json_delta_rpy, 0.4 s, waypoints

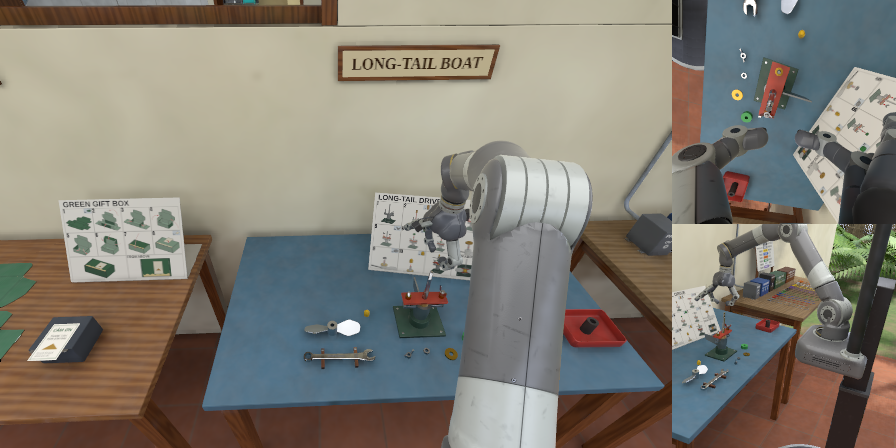R 676 -154 281, 3 1 -100, 96 26 3, 32, tips 0 -31 157, 30 124 157, 0 24 160, -30 122 159. Base. Camera 26 153 927, 78 -2 -63, -3 -100 0

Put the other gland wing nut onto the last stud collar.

{"arm": {"position": {"x": -62.3, "y": 30.1, "z": -28.8}, "rotation": {"roll": 0.3, "pitch": -0.8, "yaw": 13.2}, "grip": 0.15, "thumb": {"thumb_x": 0.0, "thumb_y": 3.7, "thumb_z": 0.0}, "index": {"index_x": 0.0, "index_y": -0.3, "index_z": 0.3}, "middle": {"middle_x": 0.0, "middle_y": -3.5, "middle_z": -1.1}, "ring": {"ring_x": 0.0, "ring_y": 2.7, "ring_z": -2.0}}}
